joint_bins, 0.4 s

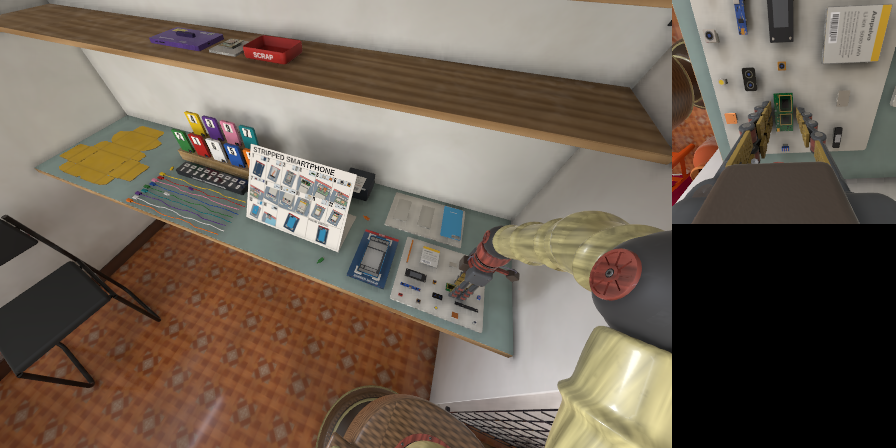R joints -6 9 32 101 0 36 -93, 534 56 832, 1 0 -100, 99 15 1, 40. Torso joints 126. Camera 41 231 1610, 52 32 -79, 52 -86 0

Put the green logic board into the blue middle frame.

128 128 128 128 128 128 128 50 128
